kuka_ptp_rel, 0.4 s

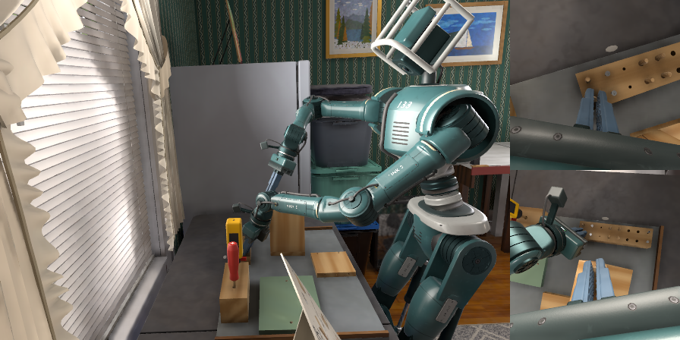R joints 95 38 -105 111 -116 62 -118, 505 -101 985, 44 15 -89, 33 -94 1, 6. L joints 49 1 -58 53 34 -59 14, 600 -25 801, 39 -23 -89, -51 -86 0, 6. Torso joints 445. Base. Camera 555 1122 1351, 0 -97 -23, -100 1 -4

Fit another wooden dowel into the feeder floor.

R: PTP_REL {A1 -1.25, A2 -0.21, A3 -0.55, A4 -0.43, A5 -1.52, A6 -0.80, A7 0.50}
R: GRIP(0.3)
L: PTP_REL {A1 0.02, A2 -0.04, A3 0.01, A4 -0.11, A5 0.03, A6 0.04, A7 -0.04}
L: GRIP(0.0)
